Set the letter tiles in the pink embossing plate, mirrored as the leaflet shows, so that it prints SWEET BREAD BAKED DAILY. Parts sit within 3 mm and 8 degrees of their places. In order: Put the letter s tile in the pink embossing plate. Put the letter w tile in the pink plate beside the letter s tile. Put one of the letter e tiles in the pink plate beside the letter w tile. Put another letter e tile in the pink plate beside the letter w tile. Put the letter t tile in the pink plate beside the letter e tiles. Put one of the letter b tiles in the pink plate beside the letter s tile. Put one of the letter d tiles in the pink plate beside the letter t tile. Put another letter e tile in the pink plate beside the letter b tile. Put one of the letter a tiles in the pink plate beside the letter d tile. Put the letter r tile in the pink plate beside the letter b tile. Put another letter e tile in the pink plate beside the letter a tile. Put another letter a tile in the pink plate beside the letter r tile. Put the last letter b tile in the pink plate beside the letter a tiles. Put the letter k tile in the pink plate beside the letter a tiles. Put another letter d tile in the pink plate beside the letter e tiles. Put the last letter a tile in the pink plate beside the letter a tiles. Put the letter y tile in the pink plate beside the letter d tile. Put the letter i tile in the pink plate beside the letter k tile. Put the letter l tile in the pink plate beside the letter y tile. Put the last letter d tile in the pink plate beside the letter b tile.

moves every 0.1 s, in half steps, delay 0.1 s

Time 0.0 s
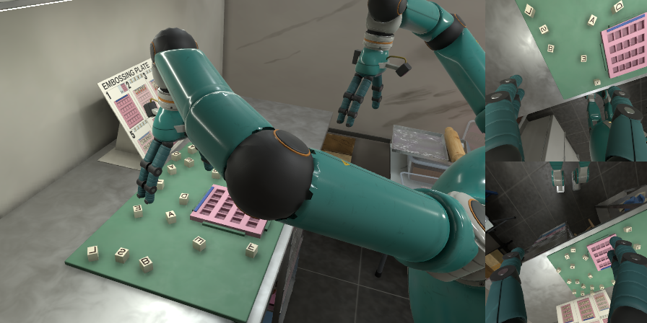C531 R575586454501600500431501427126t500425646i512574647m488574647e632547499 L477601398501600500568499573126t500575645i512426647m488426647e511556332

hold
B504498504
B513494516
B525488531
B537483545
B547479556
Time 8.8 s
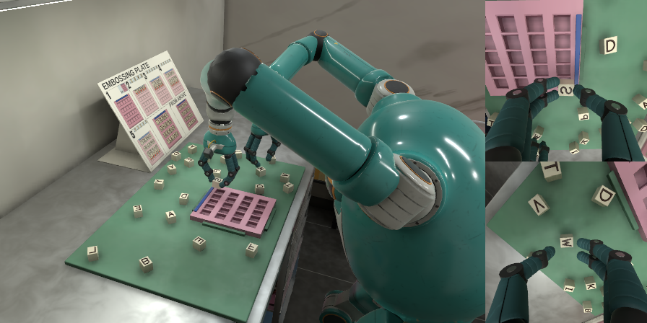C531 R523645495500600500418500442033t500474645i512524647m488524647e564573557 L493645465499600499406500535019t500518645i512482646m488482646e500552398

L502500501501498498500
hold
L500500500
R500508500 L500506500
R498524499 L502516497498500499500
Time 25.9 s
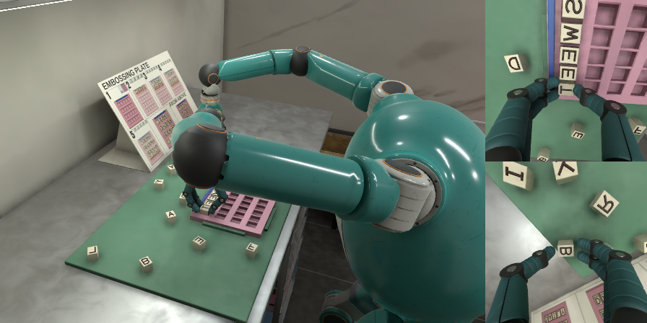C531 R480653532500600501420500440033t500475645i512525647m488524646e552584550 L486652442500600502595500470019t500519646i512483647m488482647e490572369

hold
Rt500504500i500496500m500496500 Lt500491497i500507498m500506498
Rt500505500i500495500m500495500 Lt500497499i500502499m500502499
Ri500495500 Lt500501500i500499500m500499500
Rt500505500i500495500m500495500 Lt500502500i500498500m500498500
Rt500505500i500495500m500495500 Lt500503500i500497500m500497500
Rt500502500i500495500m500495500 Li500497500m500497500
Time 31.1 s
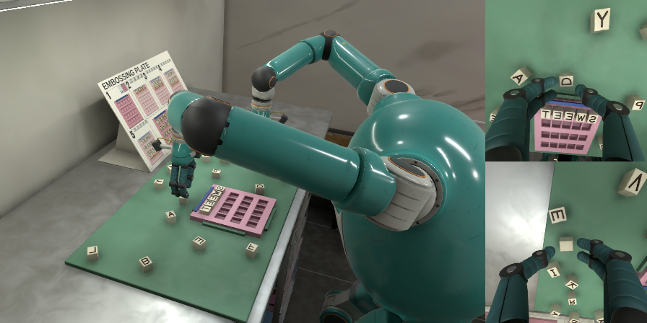C531 R520647512500600500496500400033t500475645i512524647m488524647e574570561 L471647456500600501523499597028t500523646i512478647m488478647e491568386

Re498470489
hold
R500500500
hold
hold
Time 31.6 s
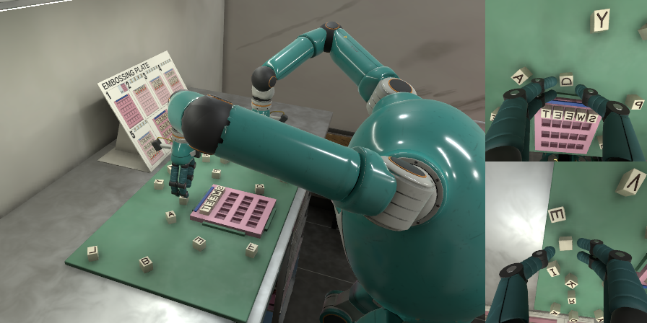C531 R520647512500600500496500400033t500475645i512524647m488524647e573567560 L471647456500600501523499597028t500523646i512478647m488478647e491568386

hold
R500504500
R497510500499500502500
R497516500
R500522500
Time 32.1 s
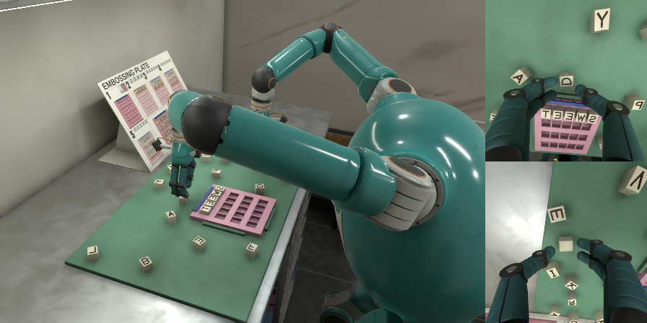C531 R520649512500600500496500400033t500475645i512524647m488524647e573567560 L471647456500600501523499597028t500523646i512478647m488478647e491568386

R501522498
R500518500
hold
R500502500
hold
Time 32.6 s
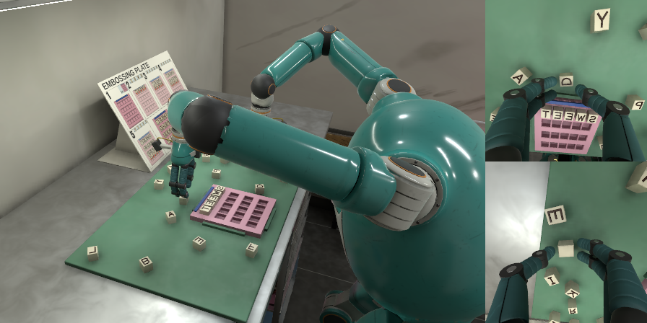C531 R520653512500600500496500400033t500475645i512524647m488524647e572569560 L471647456500600501523499597028t500523646i512478647m488478647e491568386

hold
Rt500505500i500495500m500495500
hold
Ri500495500m500495500
Rt500505500i500495500m500495500
Rt500505500i500495500m500495500
Rt500499500i500495500m500495500
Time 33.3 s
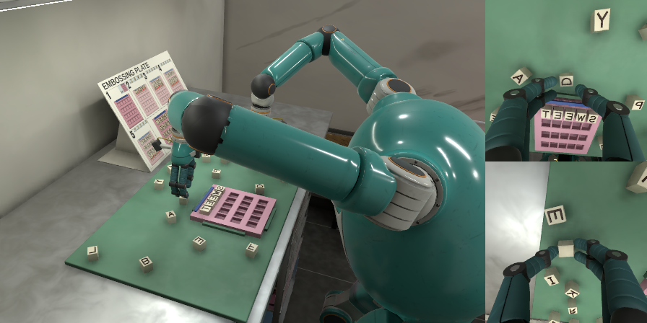C531 R520653512500600500496500400022t500480646i512519647m488519647e572569560 L471647456500600501523499597028t500523646i512478647m488478647e491568386

Rt500503499i500498499m500498499
Rt500507497i500495498m500495498
Rt500513495i500493497m500494497
Rm500493497
R500492500t500511496i500492497m500492497e501488496
R500478500
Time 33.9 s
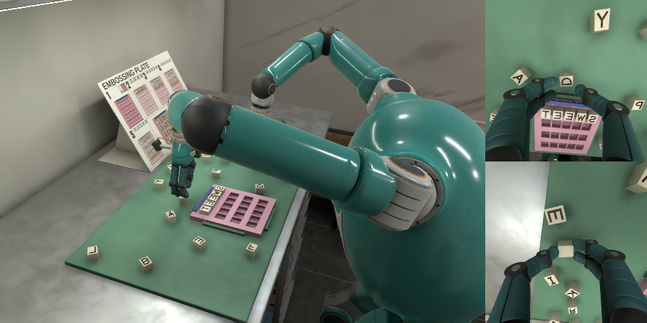C531 R520653512500600500496500400019t500481645i512517647m488518646e572569560 L471647456500600501523499597028t500523646i512478647m488478647e491568386

R500462500
R500452500
R500460500500490493500
R498480496501474484500
R494496491505456469500
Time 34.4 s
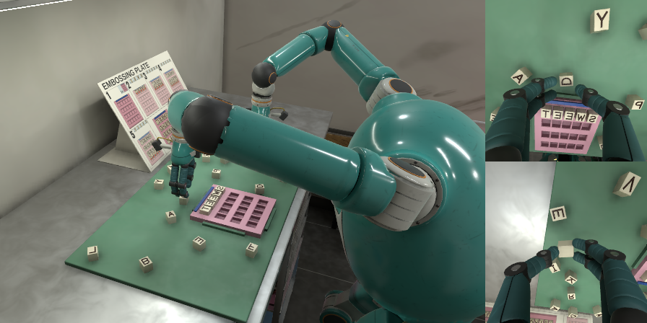C531 R520644513501600500499500400019t500481645i512517647m488518646e574565560 L471647456500600501523499597028t500523646i512478647m488478647e491568386

R494504488510440454500
R491504484517430444500e389508425
R494504481526428442500e387506407
R495502479534428448500
R499504477540426453500e406502379
